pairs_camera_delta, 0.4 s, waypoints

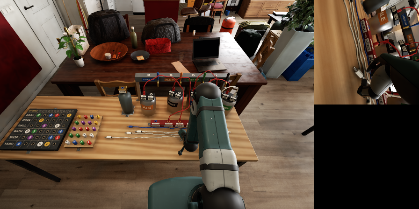R 202 240 1012, 37 42 83, -43 -71 56, 14, tips 18 26 106, 18 67 108, 7 43 74. Base. Camera 949, 0 -65 -76

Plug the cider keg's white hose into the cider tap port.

position x=-3 y=+4 z=+8 rotation rx=+0.0 ry=-0.2 rz=+0.1 grip=-1 thumb thumb_x=+0 thumb_y=+1 thumb_z=+0 index index_x=+0 index_y=-2 index_z=-1 middle middle_x=+0 middle_y=+0 middle_z=+0
